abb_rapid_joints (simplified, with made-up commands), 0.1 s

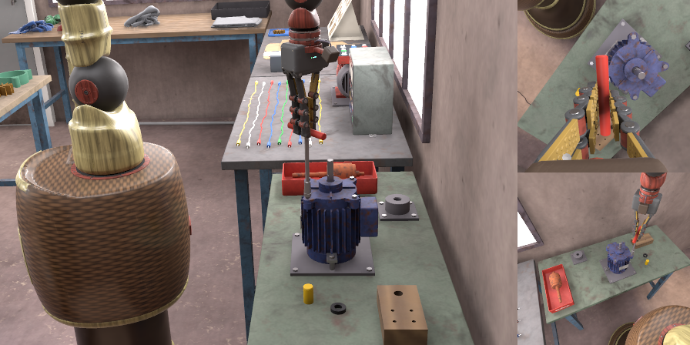R joints 23 -4 28 103 0 53 -141, 460 -183 344, -1 0 -100, 89 46 0, 13. Torso joints 258. Base. Camera 153 -1464 796, 14 91 -39, 98 -18 -5
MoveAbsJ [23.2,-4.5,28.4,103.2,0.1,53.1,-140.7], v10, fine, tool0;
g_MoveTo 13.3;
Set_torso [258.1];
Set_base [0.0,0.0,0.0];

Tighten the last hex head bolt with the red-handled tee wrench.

MoveAbsJ [23.2,-4.2,28.8,103.4,0.1,52.2,-140.7], v60, fine, tool0;
g_MoveTo 0.0;
Set_base [0.2,0.1,0.0];
